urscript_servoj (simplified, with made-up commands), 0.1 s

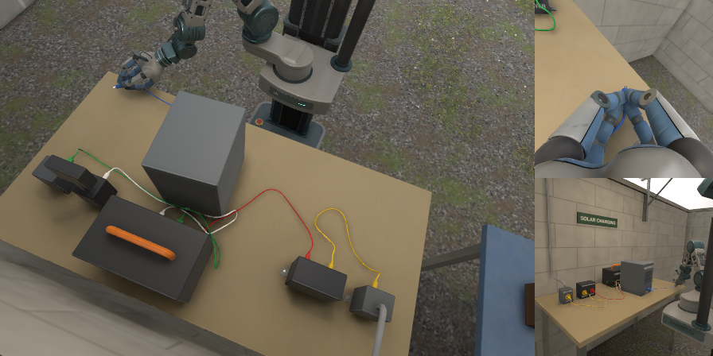R joints 93 -58 28 135 16 -44 130, 421 -507 61, 60 -65 -47, -80 -49 -34, 1, tips 0 -6 160, 11 0 161, 0 13 156, -14 0 156. Torso joints 539. Base. Camera 930 205 922, -42 -10 -90, -41 91 9
servoj([1.6194, -1.0162, 0.4945, 2.3536, 0.2741, -0.7608, 2.2611])
rq_move(254)
set_thumb([0.000, -0.006, 0.160])
set_index([0.011, 0.000, 0.161])
set_middle([0.000, 0.013, 0.156])
set_ring([-0.014, 0.000, 0.156])
set_torso([0.539])
set_base([0.000, 0.000, 0.0000])

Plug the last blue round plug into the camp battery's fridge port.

servoj([1.5933, -0.9888, 0.4880, 2.3322, 0.3135, -0.7258, 2.2867])
rq_move(255)
set_thumb([0.000, 0.004, 0.154])
set_index([-0.005, 0.000, 0.152])
set_middle([0.000, 0.009, 0.153])
set_ring([-0.008, 0.000, 0.153])
set_base([0.000, 0.000, -0.0001])
